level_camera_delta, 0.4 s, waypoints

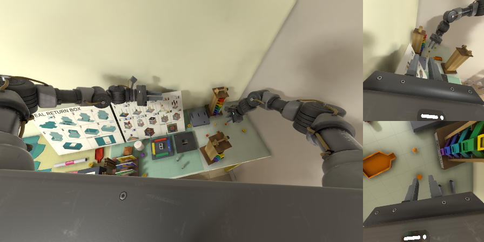R 336 727 474, -16 97 19, -11 -21 97, 26. L -118 490 472, 94 28 22, 23 -1 -97, 25. Base. Camera 799, 0 85 53, 100 0 0

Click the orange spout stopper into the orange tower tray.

R501512498491441480500 L500500500500500500500 B500500500
